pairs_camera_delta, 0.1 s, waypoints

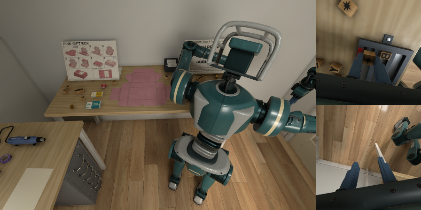R 772 -13 906, 1 68 73, -85 38 -35, 42. L 481 -111 1128, 0 69 72, 4 72 -69, 25. Base. Camera 801, -1 -69 -72

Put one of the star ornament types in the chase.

R: position x=+0 y=+0 z=+0 | L: position x=+1 y=+11 z=+12 rotation rx=+0.2 ry=+0.0 rz=-0.3 grip=-6 | base forward=+0 left=+0 turn_left=+0.0
